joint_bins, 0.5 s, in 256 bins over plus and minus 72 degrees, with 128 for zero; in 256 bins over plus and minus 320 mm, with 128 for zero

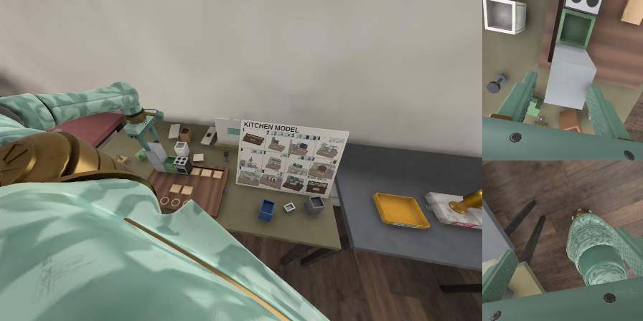R joints 113 92 -111 125 -126 110 -114, 309 -425 303, 0 0 -100, -93 -36 0, 110. L joints 105 107 -119 89 111 -86 -51, 227 654 191, 0 1 -100, -87 -50 -1, 58. Torso joints 474. Base. Head 39 50. Camera 87 49 667, 49 40 -77, 63 -77 0

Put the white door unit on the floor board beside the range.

128 128 128 128 128 128 128 255 118 93 124 92 146 139 121 162 128 128 128 128 128 128
